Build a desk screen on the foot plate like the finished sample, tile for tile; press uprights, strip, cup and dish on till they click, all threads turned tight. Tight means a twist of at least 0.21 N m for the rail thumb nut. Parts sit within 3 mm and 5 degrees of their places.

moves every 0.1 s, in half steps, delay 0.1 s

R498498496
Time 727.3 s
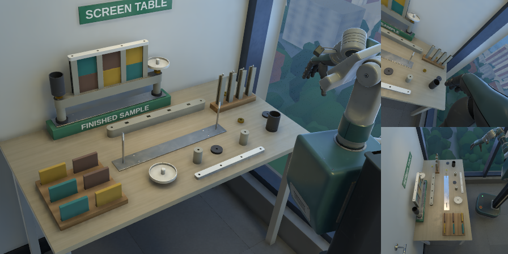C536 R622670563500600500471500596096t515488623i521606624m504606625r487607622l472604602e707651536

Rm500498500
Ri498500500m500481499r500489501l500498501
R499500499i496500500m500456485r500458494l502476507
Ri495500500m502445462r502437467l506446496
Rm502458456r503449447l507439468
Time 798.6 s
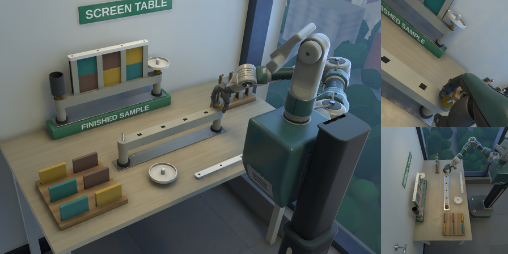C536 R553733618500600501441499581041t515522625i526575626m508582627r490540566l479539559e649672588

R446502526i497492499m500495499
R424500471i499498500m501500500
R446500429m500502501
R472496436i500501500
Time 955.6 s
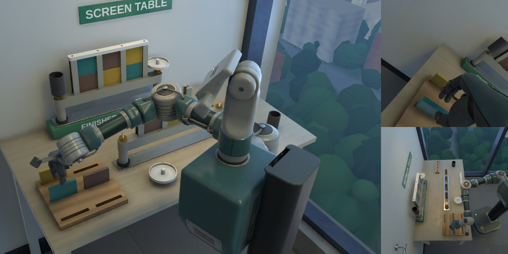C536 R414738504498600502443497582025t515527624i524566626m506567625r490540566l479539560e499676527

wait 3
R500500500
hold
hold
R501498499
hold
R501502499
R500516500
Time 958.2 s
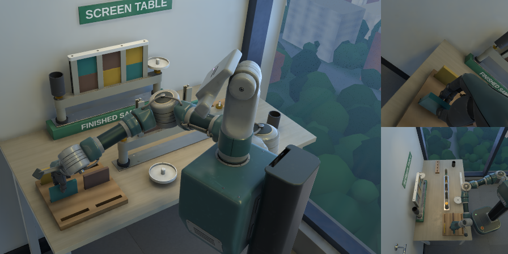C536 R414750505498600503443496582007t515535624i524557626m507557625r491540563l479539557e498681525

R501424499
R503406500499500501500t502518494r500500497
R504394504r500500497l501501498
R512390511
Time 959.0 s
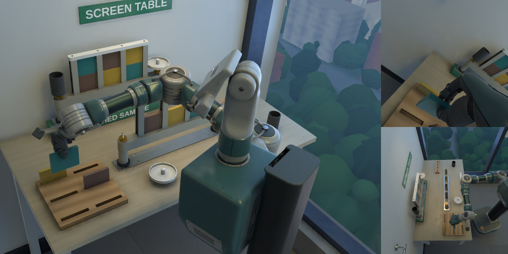C536 R419714509497600502443496582007t515534624i524556626m506557625r491540558l479540553e505661533

R562434562r500501499l499501499
R566442567499500501500
R569446569
R571448568t503519494r500502499
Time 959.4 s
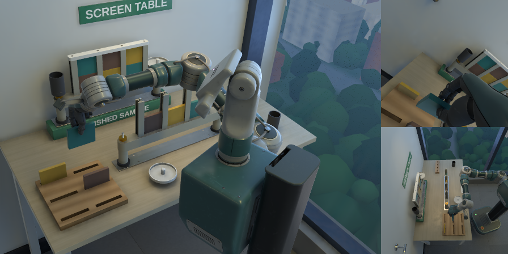C536 R431699522496600501443496582007t515534624i524556626m506557625r490541556l478542551e520655543

R569448566
R568448568500500500500
R569448569
R569448569
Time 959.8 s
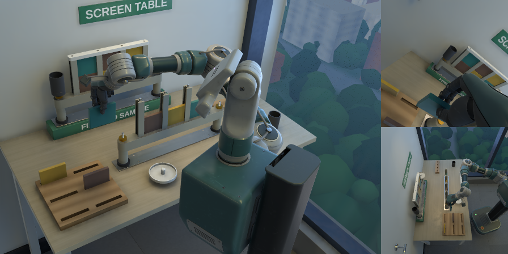C536 R446688537495600501443496582007t515534625i524556626m506557625r490543555l478542551e538651551

R568448568500500500500
R568448568
R569446566499500501500
R571448568
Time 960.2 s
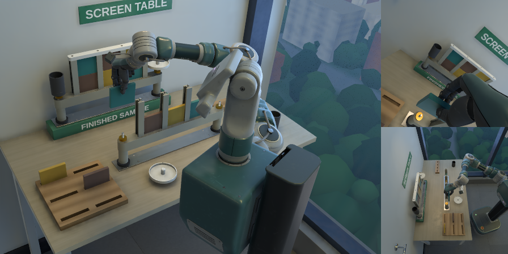C536 R459679550495600500443497582007t515534625i524556626m506557625r490543555l478542551e555651554

R571452571
R569464569501502501500
R562500560
R550540549499500501500
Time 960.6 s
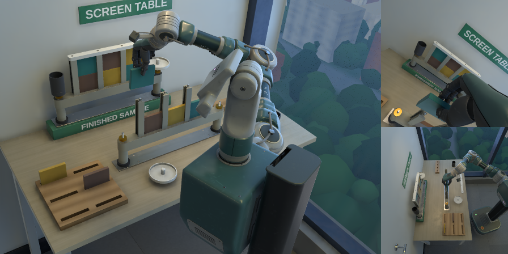C536 R476668567493600500443496582007t515534625i524556626m506557625r490543555l478542551e570652554

R531558528
R513550509
R500528497
hold
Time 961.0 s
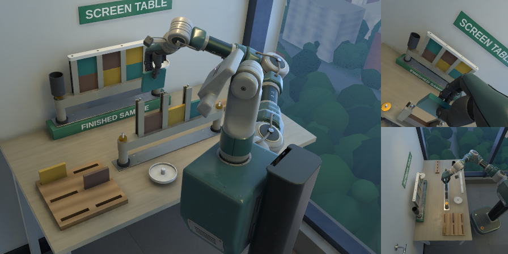C536 R484678575493600499443497582007t515534625i524556626m506557625r490543555l478542551e579658554

hold
hold
hold
R501502496500502500500
R501508496499502499500
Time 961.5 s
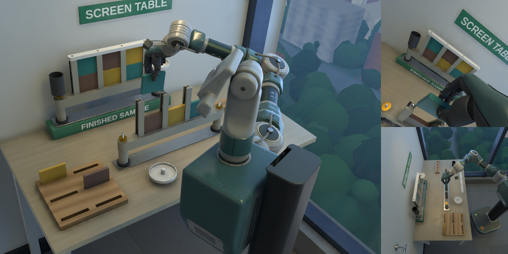C536 R483679574493600499443497582007t515534625i524556626m506557625r490543555l478542551e579658554

R501512496500502497500
R501510496500504497500
R500510494497504497500
R500510494
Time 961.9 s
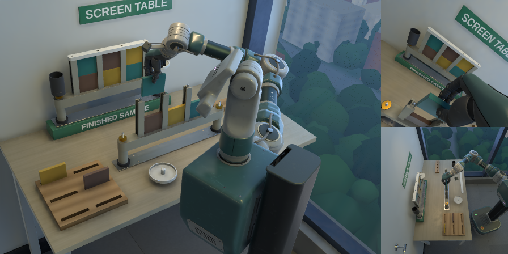C536 R483681574494600498445498583007t515534625i524556626m506557625r490543555l478542551e579659554

R498506496t504518493
R498504496
R500504497
R503506497
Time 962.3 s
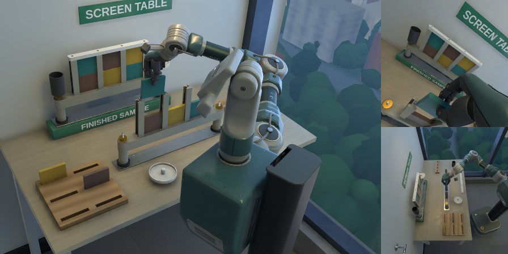C536 R483683574495600497445499584007t516534624i524556626m506556625r490543555l478542551e579659554

R504504498
R501504499501500499500
R498506496504500496500
R495510493505500491500i497489496m499493497
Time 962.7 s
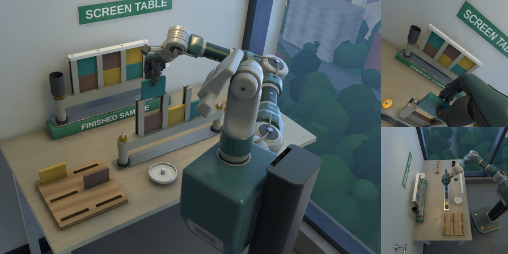C536 R483684574495600498445499584007t516534624i524556626m506556625r490543555l478542551e579659554

R495512493504500493500
R497512494504500496500
hold
hold
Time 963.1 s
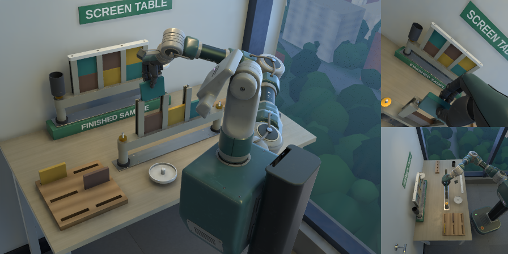C536 R482685573499600501445499583007t516535624i524556626m506556625r490543555l478542551e577659555

R503500500t502518494i498488495m500493497
hold
hold
hold
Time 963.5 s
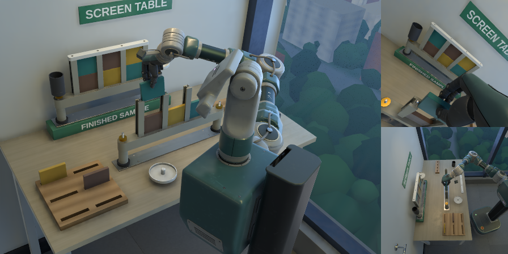C536 R482685573499600501445498583007t516534624i525556626m506556625r490543555l478542551e576659555

R503502497
hold
R504498498499502501500
R506490500
R507484501496500504500
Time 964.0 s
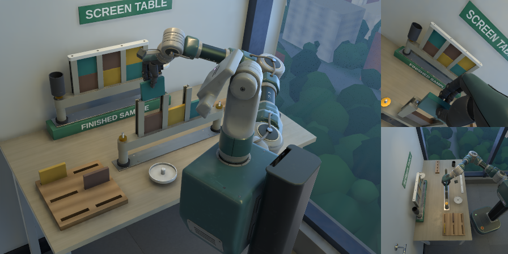C536 R483685573499600501446499584007t516534624i525556626m506556625r490543555l478542551e576659555

R511484502492496517500
R514486502491494524500
R511492500494496516500
R501496496497498506500
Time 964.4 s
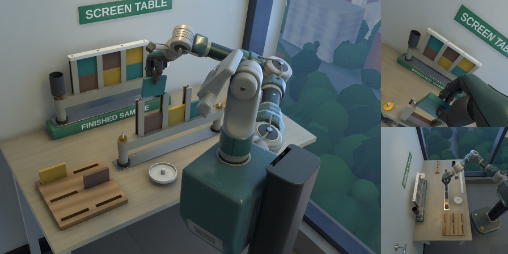C536 R485682575488599496444497583007t516534624i525556626m506556625r490543555l478542551e583661554

hold
hold
hold
hold
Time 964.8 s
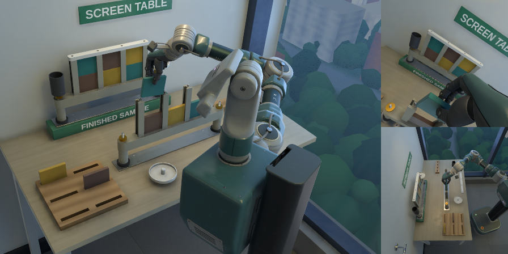C536 R484682574487599495443497582007t516534624i525556626m506556625r490543555l478542551e583661553

R498502496501502496500
R494506495505502488500
R491508495505502488500
R496508496
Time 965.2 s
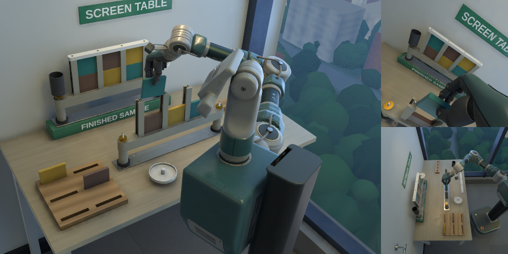C536 R484683574492600497444498583007t516534624i525556626m506556625r490543555l478542551e581660554

R503506497
R506504500
R503502497503500497500
R497504494505500494500
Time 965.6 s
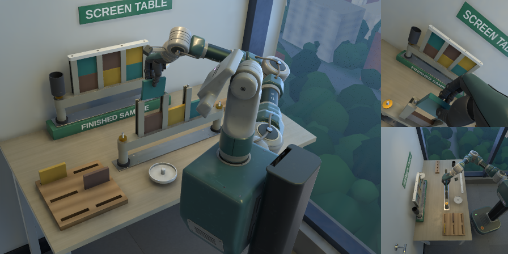C536 R484685574493600497444498583007t516534624i525555626m506556625r490543555l478542551e581661554

R494508492505500491500
R495510493504500493500
R497508494504500496500
hold
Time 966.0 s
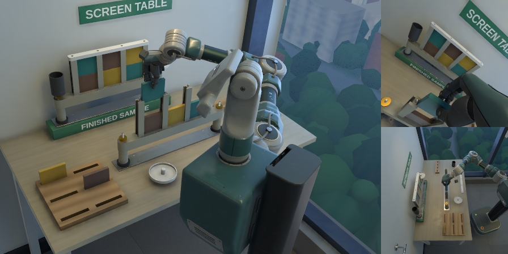C536 R483686574498600501444498583007t516534624i525555626m506556625r490543555l478542551e578660554

hold
R500504497
R500524497
R501546496499502499500
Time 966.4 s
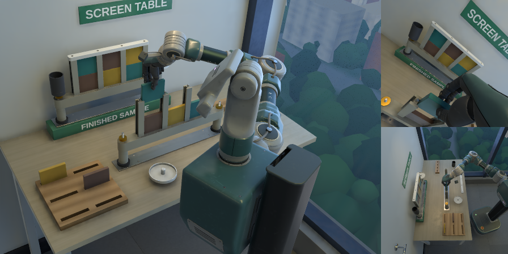C536 R483688574498600502444498583007t516534624i525555626m506556625r490543555l478542551e578660555

R501562496
R501564496500502497500
R503554494
R503536494
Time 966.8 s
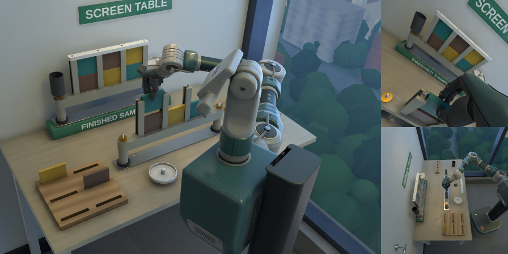C536 R483700574500600501445499584007t516534624i525556626m506557625r490543555l478542551e579664555

R503518494
Rt502517494i497488495m500491496
hold
hold
Rt501509498i498494498m499496498
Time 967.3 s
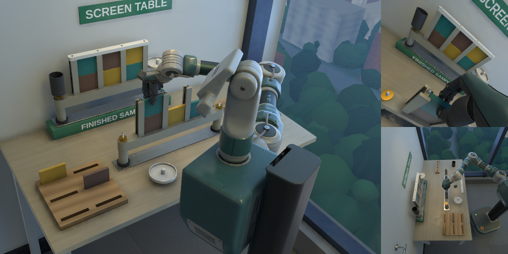C536 R483703574500600501445499584008t515534625i525557626m506558626r490543555l478542551e579665555

R501498496t500501500i499500500m499500500
Rt500499500i500501500m499501500
R501498496t500498500i500501500m500501500
R501496496t500498500i500502500m500502500
R501494496t500497500i500502500m500502500
R500486497t500494500i500509499m500507499r500498504l501499503
R500474497t500499500i499503499m500502499
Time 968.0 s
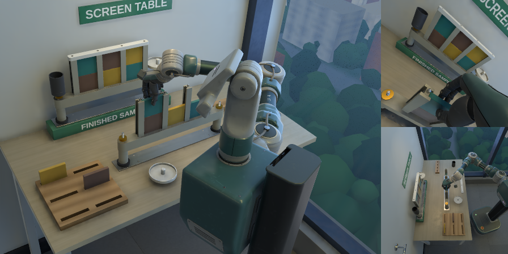C536 R483703573500600501445499584013t515532625i525559626m506560626r490543555l478542551e579665555

R498450496t500496500i499506500m500505500r500499503l500499502
R494430489t500498500r500499505l501497503e489476500
R474436466i500502500r500499505l501498503e468472503
R452460440500498500500m500501500l501499503e445474504
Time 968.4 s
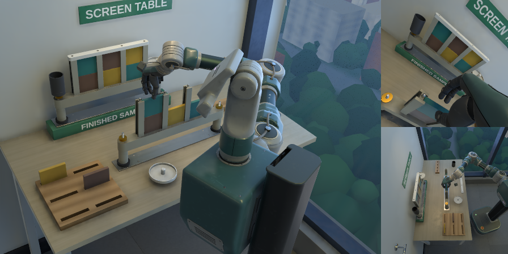C536 R483696573500600501445499584022t515528625i524565626m506565625r490541559l478541553e577662555

R437498423l500500502e434486504
R436526419r500500502l500500502e432494503
R439538419500500503500
R439538419l500500502
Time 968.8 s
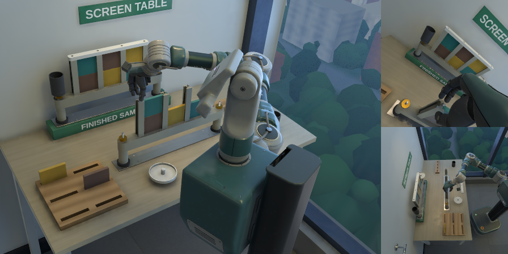C536 R471692559500600501445499583025t515527625i524566625m506567625r490540564l479539557e564658556

R437538418
R436540419500498500500
R437542421
R439544422
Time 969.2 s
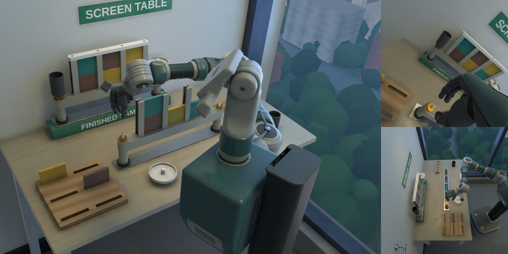C536 R459699545499600501445498583025t515527625i524566625m506567625r490540566l478538559e547660554

R443552426
R449564431500498503500
R458578442
R467590456
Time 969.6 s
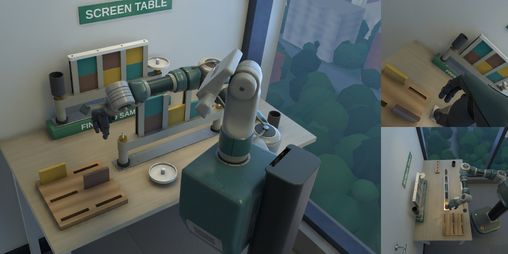C536 R445711528499600502444498583025t515527625i524566625m506567625r490540566l478539559e530664550

R479596470
R489594482
R495576490
R500554494
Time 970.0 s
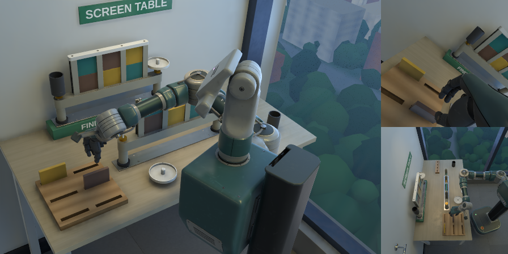C536 R439731521498600502443498582025t515527625i524566625m506567625r490540566l478539559e523674546

R501526496
R501508499
hold
hold
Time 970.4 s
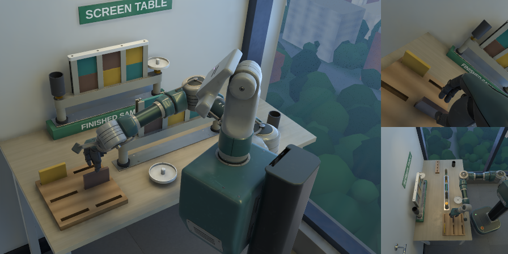C536 R439738521498600502443497582025t515527625i524566625m506567625r490540566l478539559e522677546

R497516500501498501500
R496534504
R497544503
R499542499t500504500i500497500m500497500
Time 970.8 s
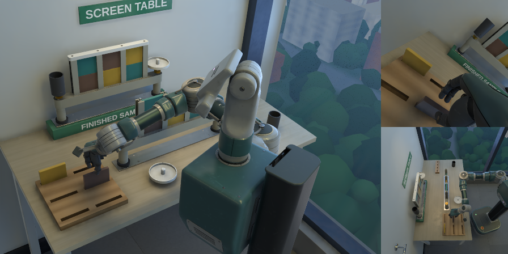C536 R439743522498600502443497582025t515527625i524566625m506567625r490540566l478539559e522679546

R500532497t500506500i500495500m500495500
R501520496i500494500m500495500
R501508499t500505500i500494500m500495500
R501504499t500505500i500494500m500495500
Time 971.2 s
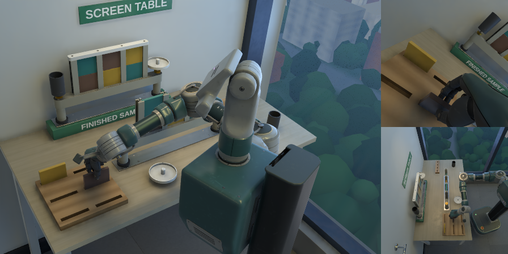C536 R439749522497600502443497582014t515532625i524561626m506562625r490540566l478539559e522683545

R501502499t500505500i500494500m500495500
R500504497t500501500i500499500m500494500
Rt500505498i499497499m500498499
Rt501512496i498494498m500496498r500500498l501501499
Rt502519493i498491497m500494496r500500497l501501497
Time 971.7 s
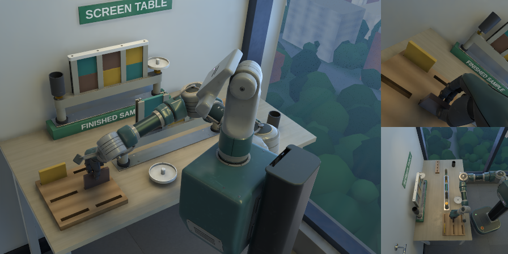C536 R438749522497600502443496582009t515533625i524558626m506557626r490540566l478539559e522683545

Rt502519493i498491496m499492496
R503498497i498490496m499492496r500500497l501500497
R503476497t502518494r500500497l500500498
R501450499l500500498
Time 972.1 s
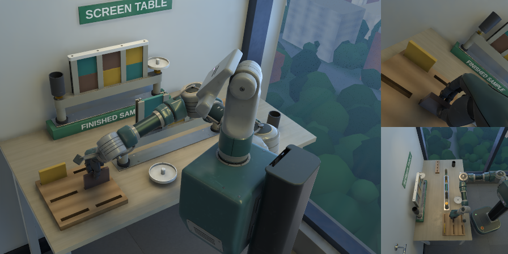C536 R439750522497600502443497582007t515536624i524557626m506558625r490540562l479539556e522683545

R500420497r500500497l500500498
R500400497
R500388497r499501497l500501498
R501386499499500501500
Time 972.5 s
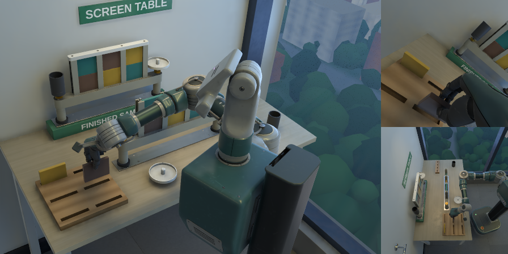C536 R439735522497600502443497582007t515536624i524557626m506558625r491540559l479539554e523675546

R501384499
R503384500r500501499l500501499
R506384505
R515388514499500501500
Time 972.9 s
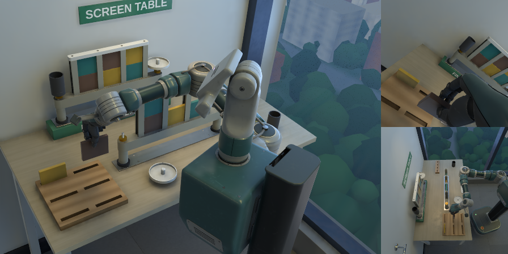C536 R439711522496600501443497582007t515536624i524557626m506558625r490541557l478541552e524663547

R531398528r500501499l500501499
R547412546500500503500
R561432561
R570450572
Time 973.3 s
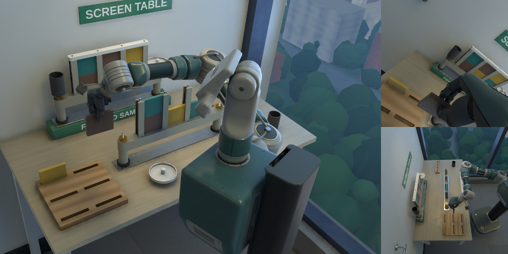C536 R445689528495600501443497582007t515536624i524557626m506558625r490542556l478542551e533654549

R575468578499500501500
R577476579
R578480577
R578478577500500500500
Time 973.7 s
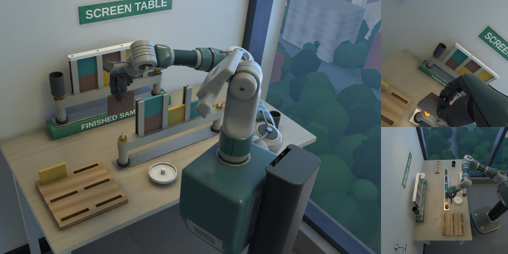C536 R461681545493600500443496582007t515536624i524557626m506558625r490542556l478542551e553654554

R578478577
R578478580
R578480580499500501500
R578478580
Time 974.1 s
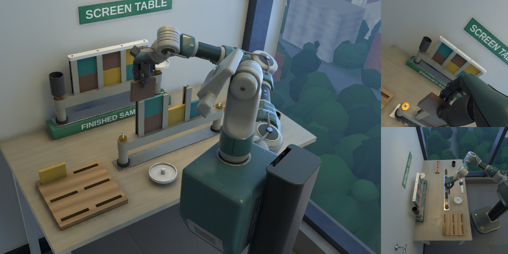C536 R477677562493600499443497582007t515536624i524557626m506558625r490542556l478542551e572657555

R578478580
R577480579501502501500
R575494575
R568508568500500503500
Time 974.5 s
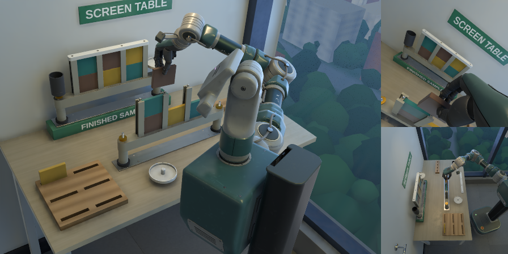C536 R494673579492600499443497582007t515536624i524557626m506558625r490542556l478542551e587661552

R546526545
R521536519
R504528501
hold
